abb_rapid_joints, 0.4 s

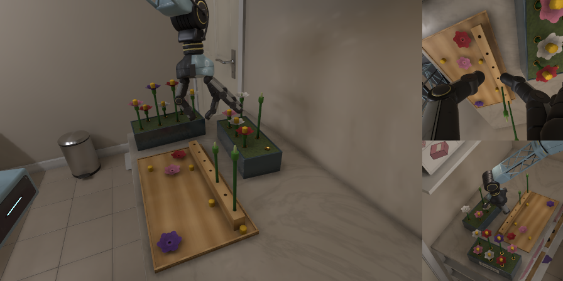R joints -27 33 17 92 -19 64 64, 612 394 188, 0 -17 -98, 97 -22 4, 27, tips 0 -27 176, 30 125 157, 0 24 178, -30 123 159. Torso joints 440. Camera 543 -266 479, 13 85 -51, 98 -18 -5
MoveAbsJ [-26.7,32.6,16.9,92.2,-18.6,64.2,64.0], vmax, fine, tool0;
g_MoveTo 27.4;
Set_thumb [0.0,-26.5,176.0];
Set_index [30.3,124.5,157.1];
Set_middle [0.0,24.2,178.1];
Set_ring [-30.3,122.8,158.7];
Set_torso [440.2];

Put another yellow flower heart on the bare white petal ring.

MoveAbsJ [-27.4,30.6,14.3,97.6,-13.4,58.0,77.9], vmax, fine, tool0;
Set_thumb [0.0,-26.1,175.5];
Set_index [30.3,124.0,157.2];
Set_middle [0.0,23.7,177.6];
Set_ring [-30.3,125.3,156.3];
